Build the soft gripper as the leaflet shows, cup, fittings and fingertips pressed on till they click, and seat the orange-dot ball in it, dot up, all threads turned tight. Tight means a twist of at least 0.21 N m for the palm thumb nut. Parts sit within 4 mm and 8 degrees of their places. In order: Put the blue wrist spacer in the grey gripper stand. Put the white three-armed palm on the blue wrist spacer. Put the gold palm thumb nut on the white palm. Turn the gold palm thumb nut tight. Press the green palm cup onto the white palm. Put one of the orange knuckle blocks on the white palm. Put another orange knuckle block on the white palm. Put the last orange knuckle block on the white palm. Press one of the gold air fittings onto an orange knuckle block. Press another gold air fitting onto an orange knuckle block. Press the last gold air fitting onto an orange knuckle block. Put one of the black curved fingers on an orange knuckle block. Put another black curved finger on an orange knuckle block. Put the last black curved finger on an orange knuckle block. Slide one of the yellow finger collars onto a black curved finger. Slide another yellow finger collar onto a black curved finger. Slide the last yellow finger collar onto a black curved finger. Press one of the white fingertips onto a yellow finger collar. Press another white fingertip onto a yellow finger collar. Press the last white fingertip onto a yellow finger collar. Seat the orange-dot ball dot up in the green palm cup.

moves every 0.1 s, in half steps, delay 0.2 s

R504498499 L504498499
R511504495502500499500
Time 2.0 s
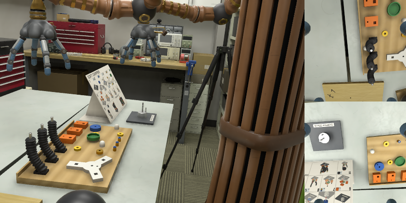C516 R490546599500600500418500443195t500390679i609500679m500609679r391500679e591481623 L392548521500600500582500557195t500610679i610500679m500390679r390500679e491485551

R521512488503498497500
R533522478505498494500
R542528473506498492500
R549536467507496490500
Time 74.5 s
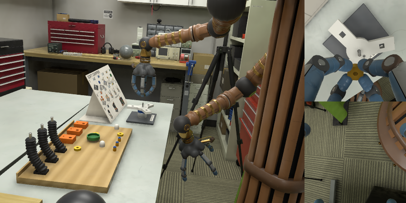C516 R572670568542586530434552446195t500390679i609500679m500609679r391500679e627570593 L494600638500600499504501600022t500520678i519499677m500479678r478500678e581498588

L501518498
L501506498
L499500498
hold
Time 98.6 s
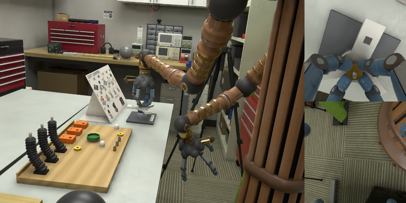C516 R572670568542585530434552446195t500390679i609500679m500609679r391500679e627569592 L494616640500600500414500551023t500520676i521500677m501478677r479500677e552561554

Lt500486492i478501487m500524486r524496486
L499496498501496502500t500494497i490500495m500510495r510498495
L499496498501492502500t500501500i500501500m500499500r499500500
L499496498502480499500t500501500i501500500
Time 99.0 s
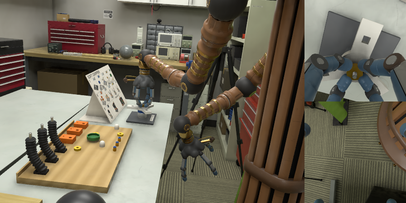C516 R572670568542585530434552446195t500390679i609500679m500609679r391500679e627569592 L494616640500600500415500553023t500520676i521500677m500478677r479500677e552561554

L499496498502468499500t500502500i502500500m500499500r499500500
L502496499500442500500t500502499i502500499m500499499r499500499
L502496499500414500500t500502500i502500500r499500499e519484522
L502496499500400500500m499500499
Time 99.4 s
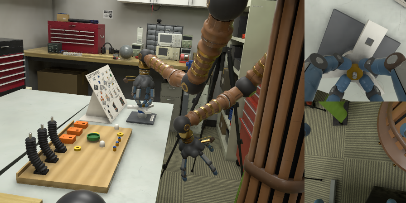C516 R572670568542585530434552446195t500390679i609500679m500609679r391500679e627569592 L494616640500600500410500543028t500522677i523500677m501475678r476500678e552561554

L501496498498396501500i501500500
L501496498498396501500t500501500i501500500m500499500r498500500e521478523
L502498499500398500500i501500500
L502496499500398500500
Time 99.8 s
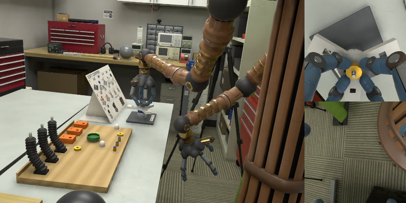C516 R572670568542585530434552446195t500390679i609500679m500609679r391500679e627570592 L494615640500600500405500468031t500524677i525500677m500473678r475500677e557558557

L501498498498396501500e519476522
L502498499498396501500t500502501i501500501m500499501r499500501
L502498499500398500500
L502496499500398500500e519474522
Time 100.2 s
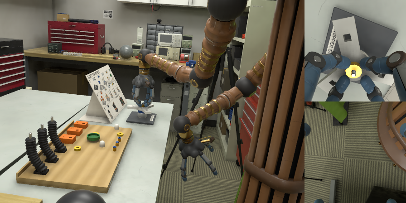C516 R572670568542585530434552446195t500390679i609500679m500609679r391500679e627570592 L494615640500600500457501410032t500525677i526501677m500473678r473500677e563554561

L501498498498400501500t500502501i501499500m500499500r499500500
L502496499498402501500t500502501i502499500r499500500
L501498498500402500500t500502501i502500501m500499500r498500501e514472521
L501498498500402500500t500502501i502500501
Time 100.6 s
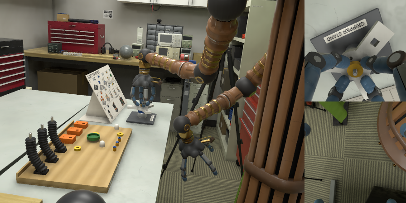C516 R572670568542585530434552446195t500390679i609500679m500609679r391500679e627570592 L494615640501600501525500403035t500527677i527501678m500472678r472500678e567549565

L502498499501402502500
L501498498499402502500e510472520
L501496498500402500500
L502496499500402500500
